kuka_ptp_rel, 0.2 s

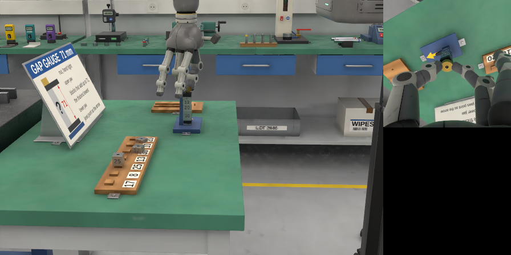R joints 17 44 11 117 -27 24 -59, 522 -62 987, 0 0 -100, 45 89 0, 17, tips 0 -22 175, 30 99 175, 0 19 177, -30 97 175. Torso joints 980. Base. Camera 441 1365 1298, 5 -95 -30, -100 -5 -1

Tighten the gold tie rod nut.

PTP_REL {A1 -5.23, A2 -0.66, A3 -6.07, A4 0.11, A5 12.22, A6 -1.01, A7 14.57}
GRIP(2.2)
SET_index({index_x 0.0, index_y -3.4, index_z 1.9})
SET_torso({t1 -1.3})
